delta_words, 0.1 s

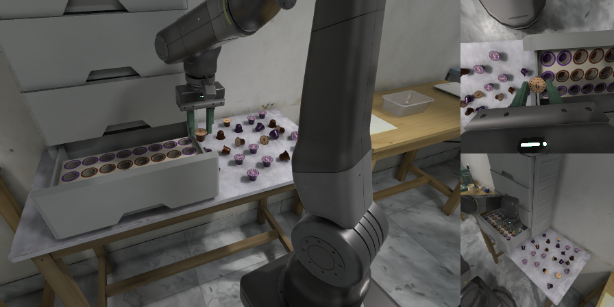R -82 351 621, -7 100 4, -92 -5 -39, 37. Base. Camera 536, 0 57 82, 100 1 0

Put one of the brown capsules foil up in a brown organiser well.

R left 47 up 2 near 38 tipnear 1 cw 1 tipright 2 close 2 B500500500
